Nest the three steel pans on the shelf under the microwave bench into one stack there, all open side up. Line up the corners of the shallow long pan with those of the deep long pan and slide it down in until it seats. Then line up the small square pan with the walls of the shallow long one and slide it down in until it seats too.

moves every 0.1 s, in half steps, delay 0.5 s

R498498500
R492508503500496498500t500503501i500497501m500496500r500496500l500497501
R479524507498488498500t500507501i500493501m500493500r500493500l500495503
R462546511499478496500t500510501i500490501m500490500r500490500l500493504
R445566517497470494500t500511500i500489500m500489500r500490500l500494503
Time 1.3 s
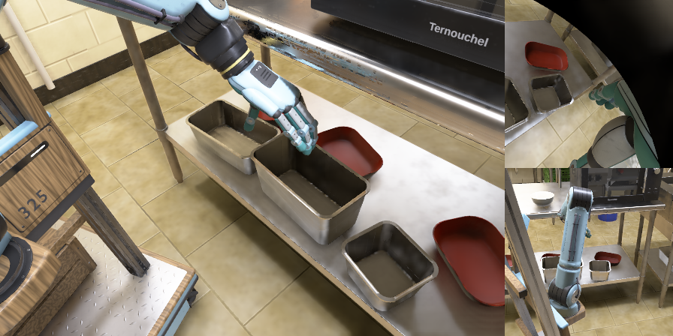C545 R507607382500600500590500457096t515488623i521606624m504606625r487607622l472604602e420507336

R433582519497464494500t500511500i500490500m500489500r500489500l501494503
R424594522497458492500t500511500i500490500m500489500r500489500l501494503
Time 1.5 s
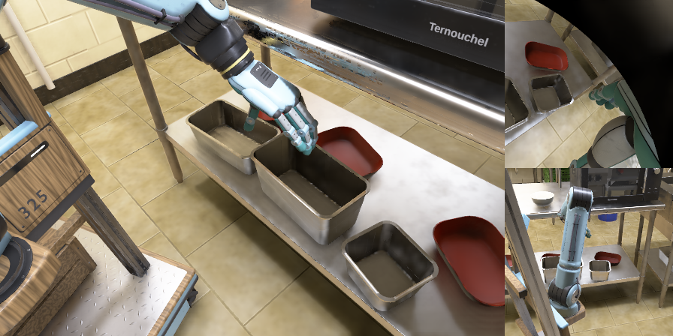C545 R507607383500600500590500457096t515488623i521605624m504606625r487606622l472604603e420507336

R424596522499458492500t500511500i500489500m500489500r500489500l500493503
R429592521499460494500t500511500i500489500m500489500r500489500l500491502
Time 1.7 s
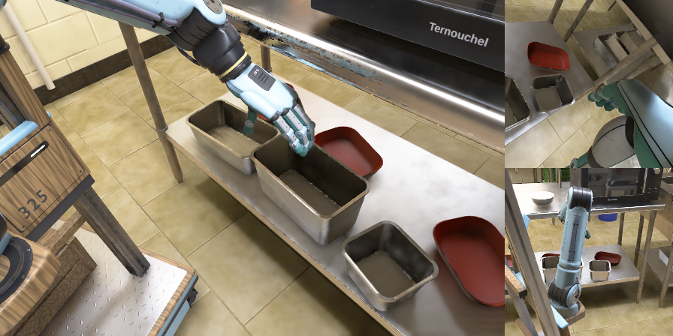C545 R505610383501600500592499462089t515495624i521598626m504600625r488600622l472600605e419506337

R439576518499466494500t500511500i500489500m500489500r500489500l500491501
R452558516499472496500t500505500i500498500m500499500r500495500l500491500
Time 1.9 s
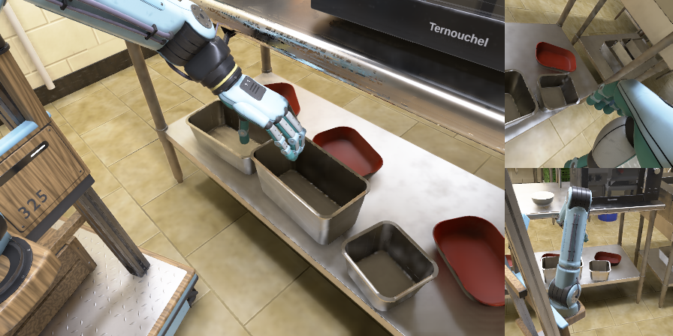C545 R500616385503600499596497471076t515501624i521592625m504593625r488593622l472596607e419506337

R466538512499482496500t501517497i500492499m500496499r500495500l500492499
R481518506500490498500t500499500i500498500m500498500r500498500l500501500
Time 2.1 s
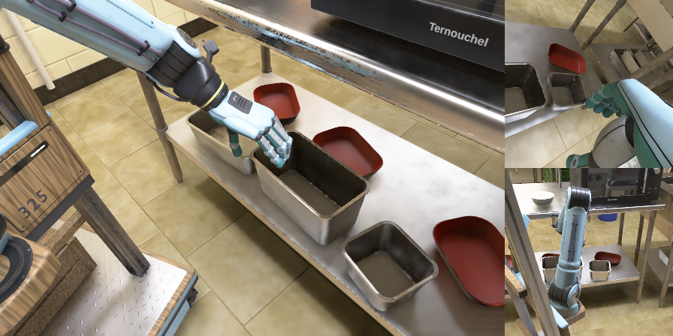C545 R494625386506600498598494483063t515508624i521585626m504586625r488586622l473591609e419507339

R492506503t500500501i500497500m500495500l500501500
Rt500506500i500495500m500497500r500499500l500498500
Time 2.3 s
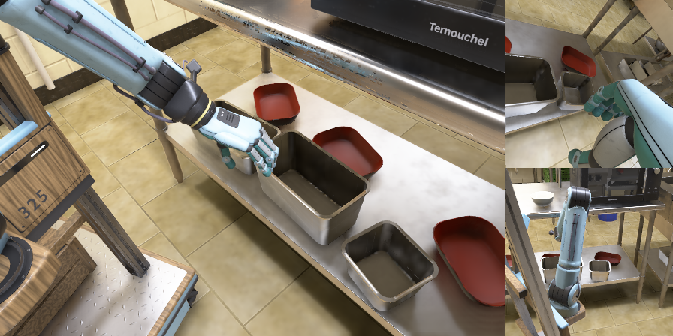C545 R489632388508600499599492493050t515514624i521578626m504579625r488579622l473585610e422508339

Rt502522495i500489498m500495499
Rt500499500i500501500m500499500
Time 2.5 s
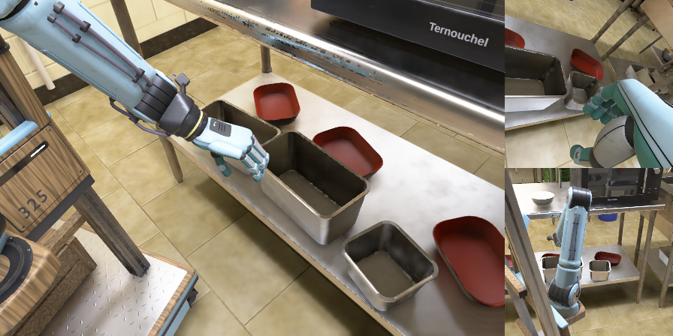C545 R486636389509600499600491499044t515519624i521577625m504579625r488577622l473579609e425509340

Rm500501500
hold
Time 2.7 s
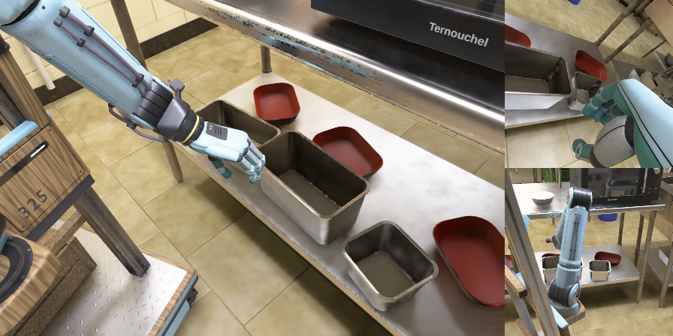C545 R485637389509600499600491501040t515520624i521574625m504576625r488575622l472581610e425509340

hold
R498496500
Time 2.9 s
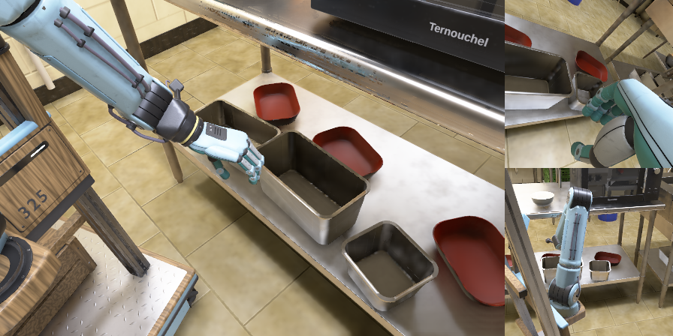C545 R485637389509600499600491501028t516528623i521569625m504573625r488575622l473578609e425509340

hold
hold
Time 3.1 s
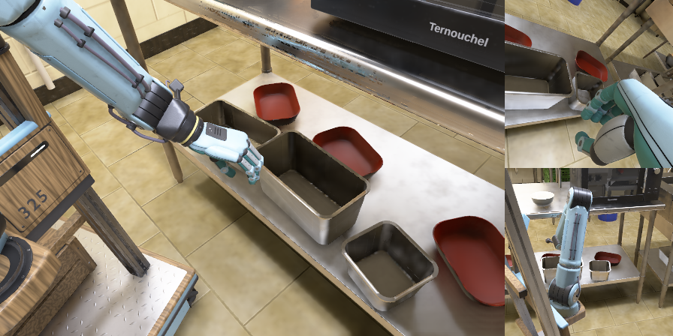C545 R485637389509600499600491501032t516526624i521571625m504573625r488575622l473577609e425509340

hold
R500500500
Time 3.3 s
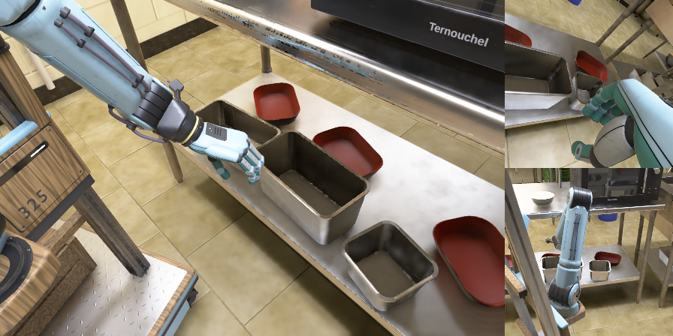C545 R485637389509600499600491501039t515520624i521574625m504574625r488575622l473577609e425509340

R500506500e497506504
R500518498e495518507
R500534500e494532511
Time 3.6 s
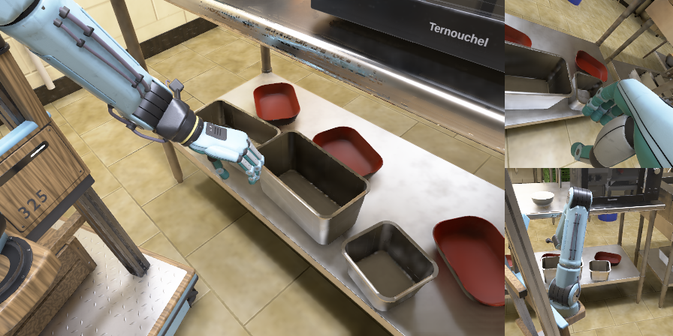C545 R485636389509600499600491501039t515520624i521574625m504574625r488575622l473577609e425509340

R500550500e500546512
R500562500e509554511
R500564500e509556509
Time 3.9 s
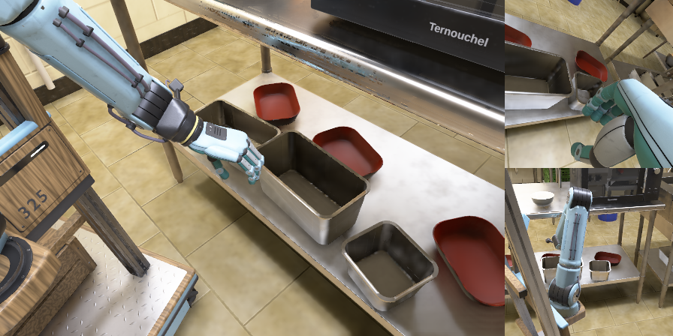C545 R485637389509600499600491501039t515520624i521574625m504574625r488575622l473577609e425509340

R500560500e505556509
R498554500e499554506
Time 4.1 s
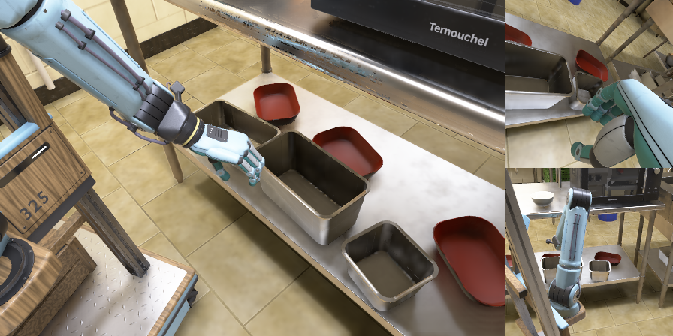C545 R485639389509600499600491501039t515520624i521574625m504574625r488575622l473577609e425511341

R498552500e497552504
R498554500e501554504
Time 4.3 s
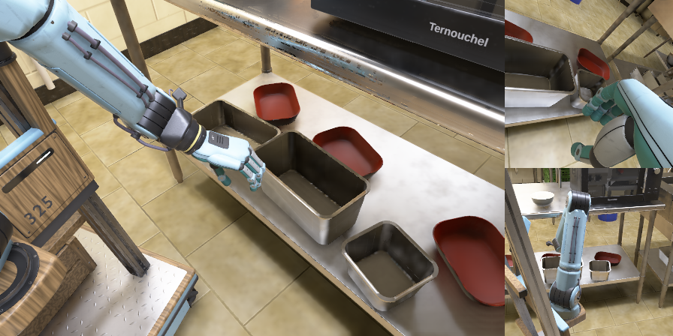C545 R485644389509600499600491501039t515520624i521574625m504574625r488575622l473577609e425516342

R498554500e501552504
R500554500e501552504
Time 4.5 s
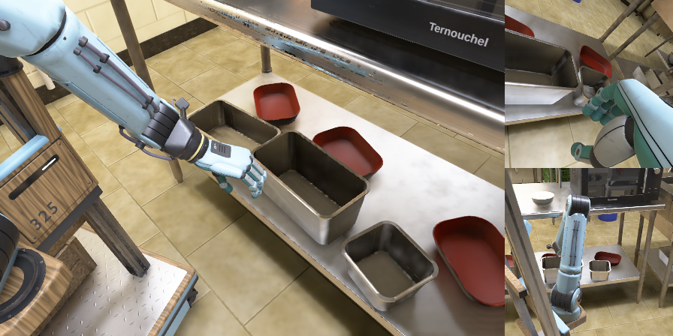C545 R485650389509600499600491501039t515520624i521574625m504574625r488575622l473577609e426520342

R498552500e499552504
R498550502e497552504
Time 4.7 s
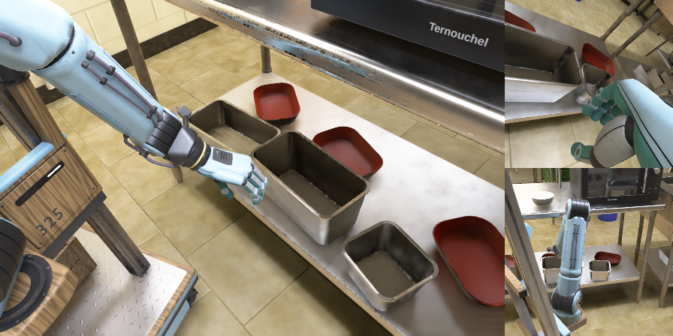C545 R485654389509600499600491501039t515520624i521574625m504574625r488575622l473577609e426525343

R498548502e494550503
R498540502e484546502
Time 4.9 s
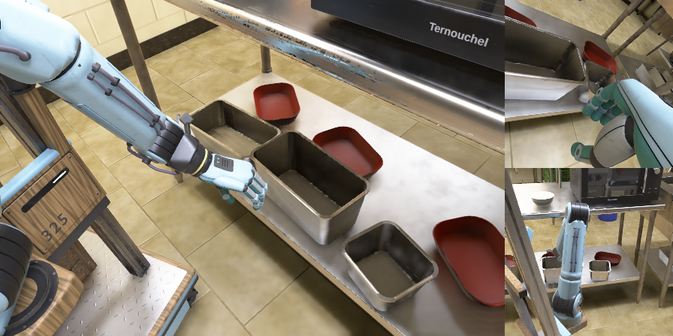C545 R485659389509600499600491501039t515520624i521574625m504574625r488575622l473577609e426529343

R498528502e486534502
Re488518502
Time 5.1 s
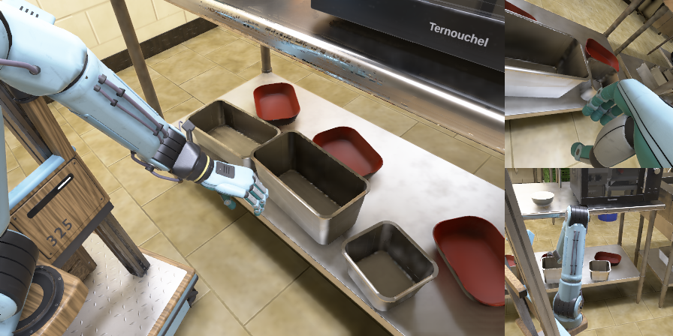C545 R485663389509600499600491501039t515520624i521574625m504574625r488575622l473577609e426533344

hold
R498500500
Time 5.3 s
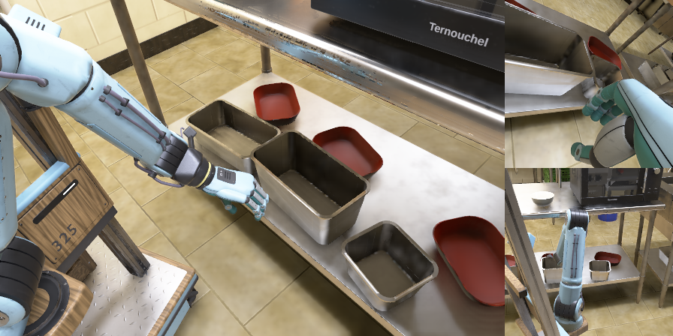C545 R485668389509600499600491501039t515520624i521574625m504574625r488575622l473577609e426538344

hold
hold
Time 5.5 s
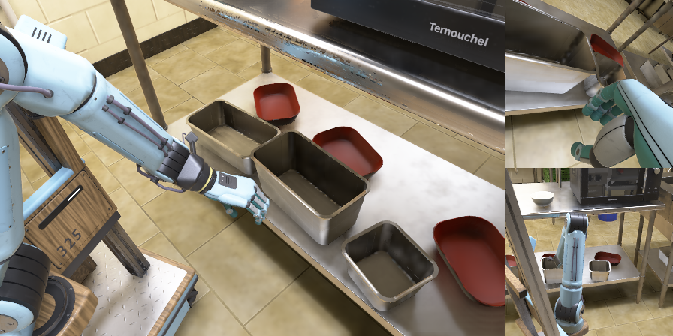C545 R485671389509600499600491501039t515520624i521574625m504574625r488575622l473577609e425541344

R491502521498494500500
R484504546498488498500
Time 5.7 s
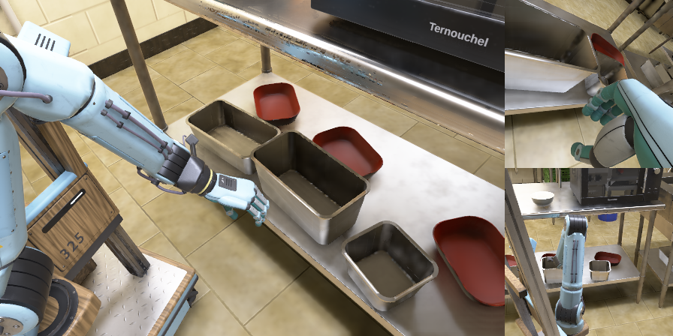C545 R485671389509600499600491501039t515520624i521574625m504574625r488575622l473577609e424542344

R475506579499480496500
R468506603501474494500
R462504622501468494500
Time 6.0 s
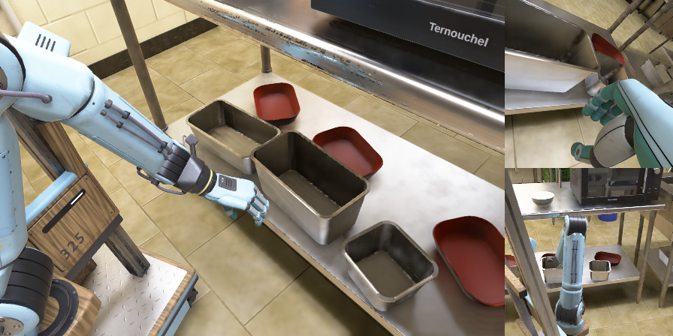C545 R485671389509600499600491501039t515520624i521574625m504574625r488575622l473577609e424542344

R456504631501466494500
R454504635501464492500
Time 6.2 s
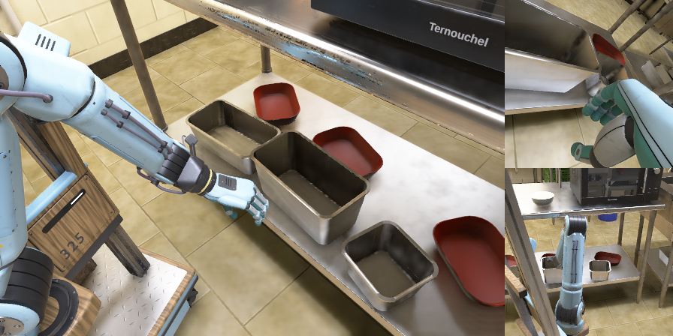C545 R484672392510600499599491504039t515520624i521574625m504574625r488575622l473577609e425542345

R456506637503464492500
R456506637503464492500
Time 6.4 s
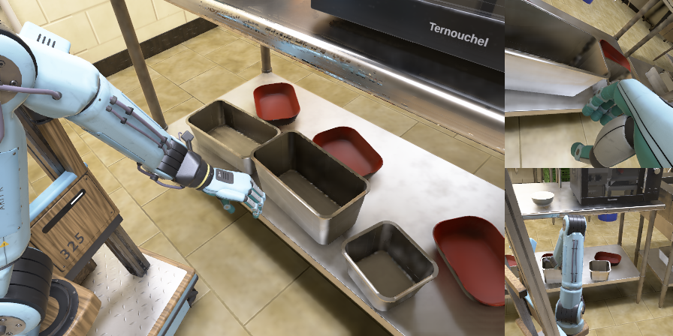C545 R482672399511599499599489510039t515520624i521574625m504574625r488575622l473577609e427543348

R456506637503464492500
R456504637503464492500
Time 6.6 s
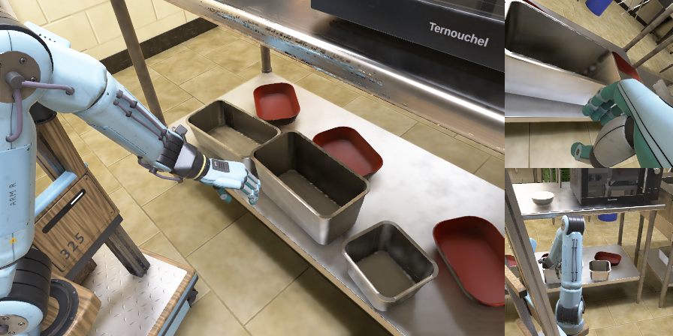C545 R479673410513599500597488519039t515520624i521574625m504574625r488575622l473577609e429545352

R456506637503464492500
R456506637503464494500
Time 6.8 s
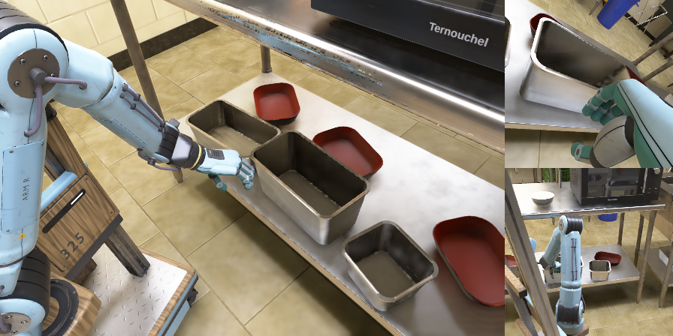C545 R475673421515599502595485529039t515520624i521574625m504574625r488575622l473577609e431547356

R454506637503464494500
R454504635505464495500
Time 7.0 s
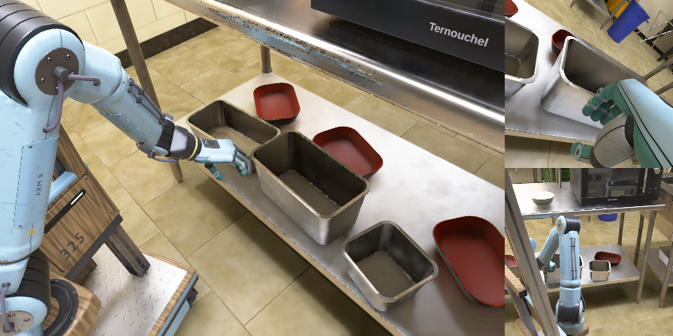C545 R472674432516599504591483538039t515520624i521574625m504574625r488575622l473577609e434550361

R456504635505466493500
R459504628505468493500
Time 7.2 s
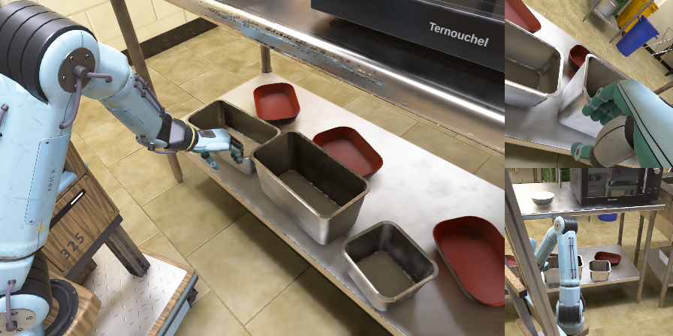C545 R468674444518598506586481547039t515520624i521574625m504574625r488575622l473577609e436553367

R462506616505470495500e519546555
R472514587504476497500
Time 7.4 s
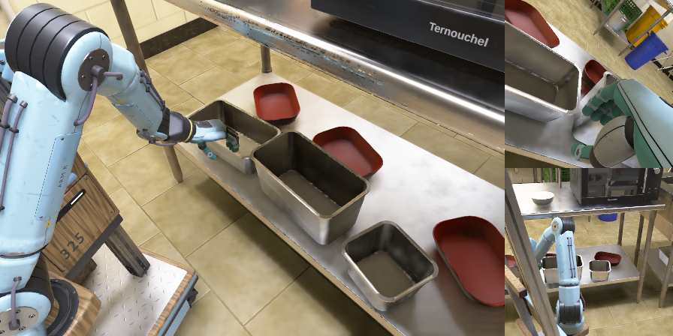C545 R465675455518598509581480556039t515520624i521574625m504574625r488575622l473577609e438556372

R482522558504484497500
R490520531502492498500
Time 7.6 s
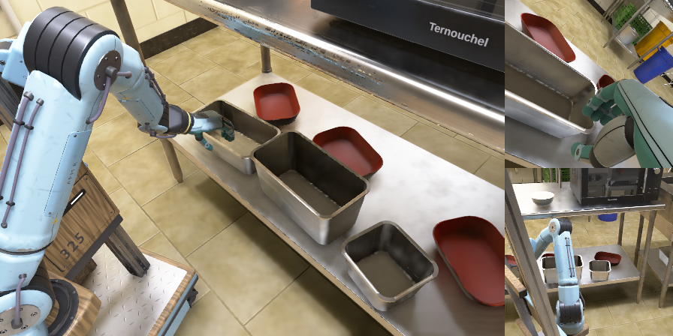C545 R461675466519597512574478563039t515520624i521574625m504574625r488575622l473577609e439560377

hold
hold
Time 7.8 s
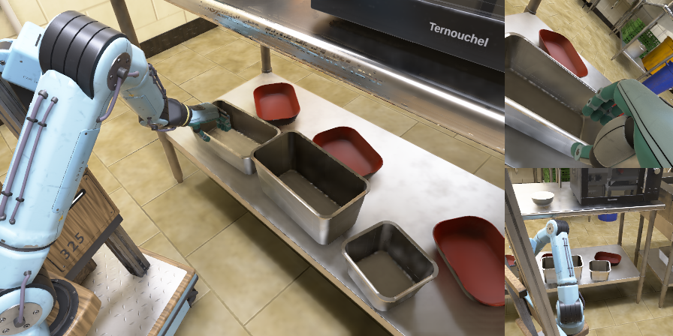C545 R458676476520597514568476569039t515520624i521574625m504574625r488575622l473577609e440564382

hold
hold
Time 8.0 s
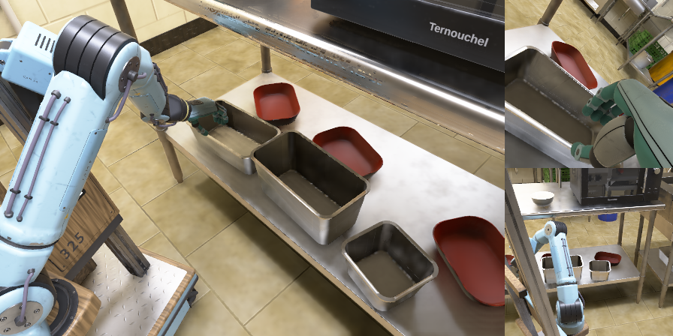C545 R456678482520597516564475573039t515520624i521574625m504574625r488575622l473577609e442567385

R499516496
R499536494
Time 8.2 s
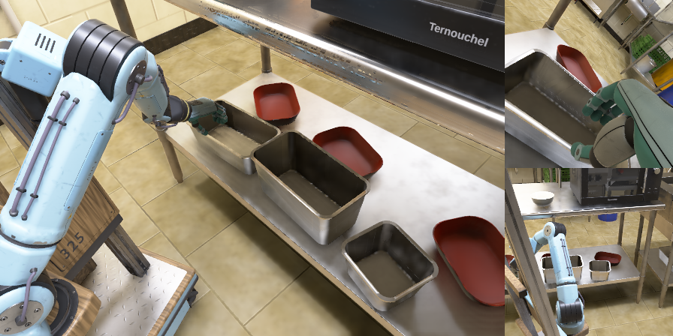C545 R456679484520597517563474574039t515520624i521574625m504574625r488575622l473577609e442569387

R499556494
R499566496
R498560498
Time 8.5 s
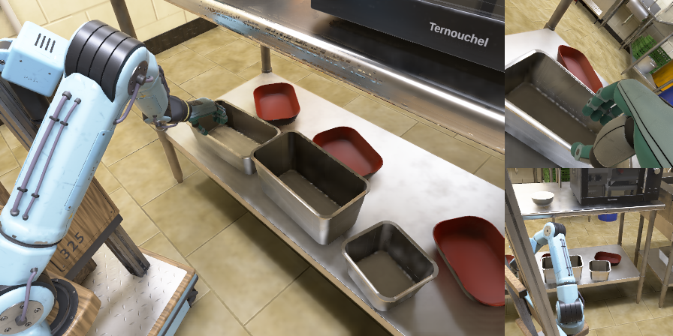C545 R456679484520597517563474574039t515520624i521574625m504574625r488575622l473577609e442569387

R498552498
R498532500
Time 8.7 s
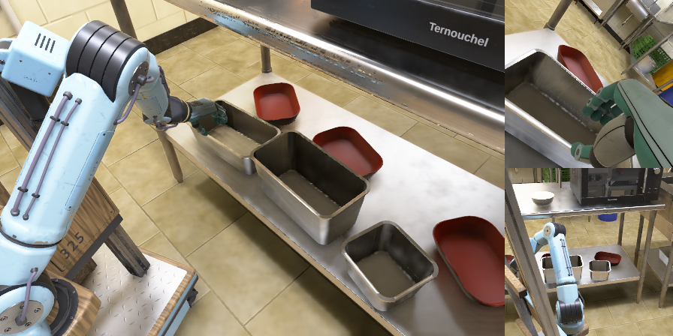C545 R456682484520597517563474573039t515520624i521574625m504574625r488575622l473577609e443570388

hold
hold
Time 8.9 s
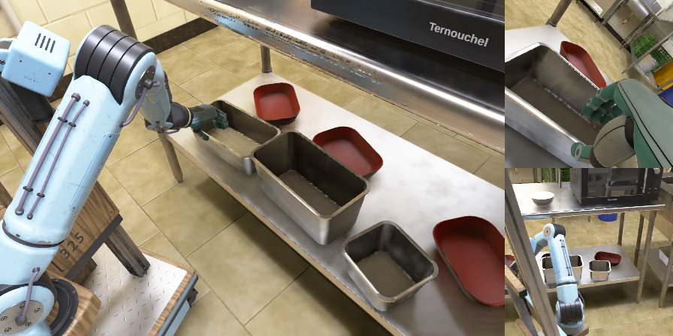C545 R456687483520597517563474573039t515520624i521574625m504574625r488575622l473577609e445574390

hold
hold
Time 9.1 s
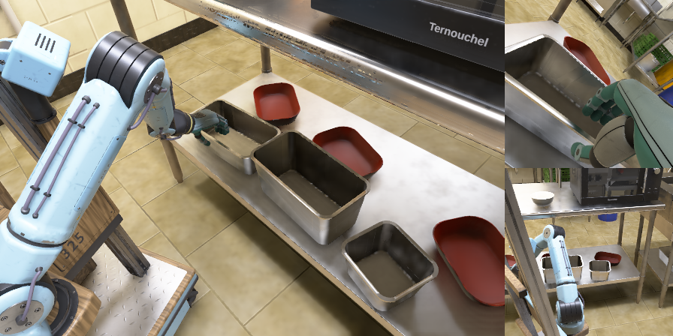C545 R456692483520597517563474574039t515520624i521574625m504574625r488575622l473577609e447577392

Rt500504500i500497500m500497500r500496500l500497500
Rt500506500i500495500m500496500r500495500l500495500
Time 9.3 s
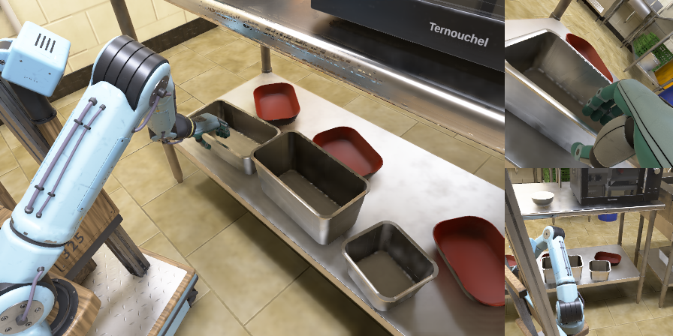C545 R456694483520597517563474574039t515520624i521574625m504574625r488575622l473577609e448579393

Rm500496500r500495500l500495500
Rt500505500i500495500m500496500r500495500l500495500
Rt500504500i500495500m500496500r500495500l500495500
Rt500504500i500495500m500496500r500495500l500495500
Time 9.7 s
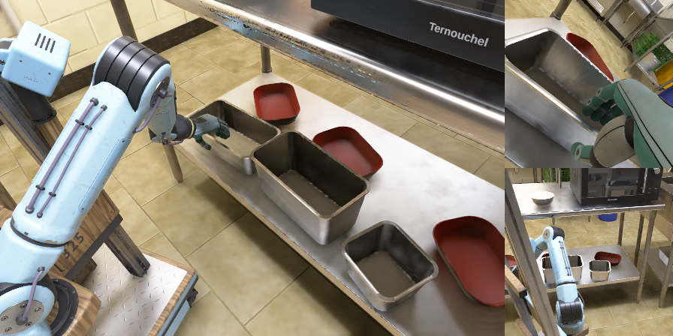C545 R456694483520597517563474574039t515520624i521574625m504574625r488575622l473577609e448579393

Rt500504500i500495500m500496500r500495500l500495500
Rt500504500i500495500m500496500r500495500l500495500
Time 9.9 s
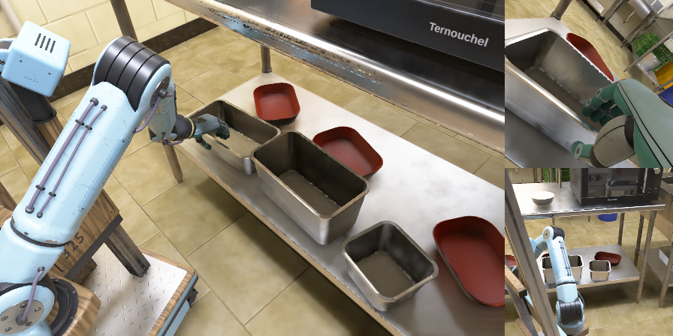C545 R456694483520597517563474574032t515524625i521571625m504571625r488571622l472573609e448579393

Rt500504500i500495500m500496500r500495500l500495500
Rt500505500i500495500m500496500r500495500l500495500
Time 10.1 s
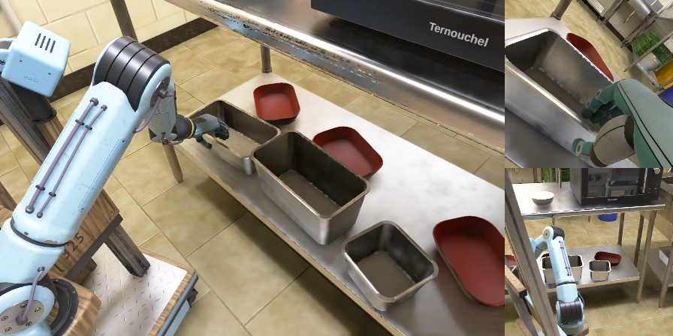C545 R456694483520597517563474574027t515526625i521568625m504569625r488568622l472571609e448579393

Rt500505500i500495500m500496500r500495500l500495500
Rt500505500i500495500m500496500r500495500l500495500
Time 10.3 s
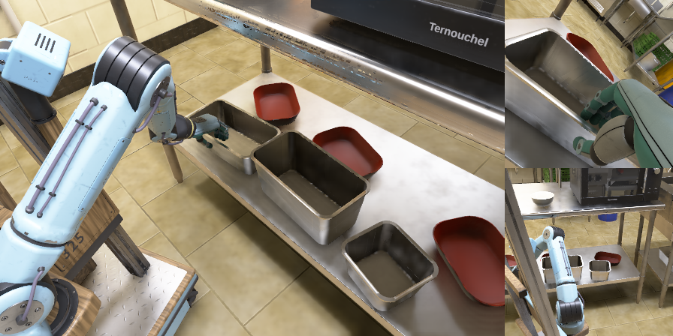C545 R456694483520597517563474574022t515529625i521565625m504567625r488565622l472567609e448579393

Rt499505500i500494500m500496500r500494500l500495500
Rt499505500i500494500m500496501r500494500l500495500
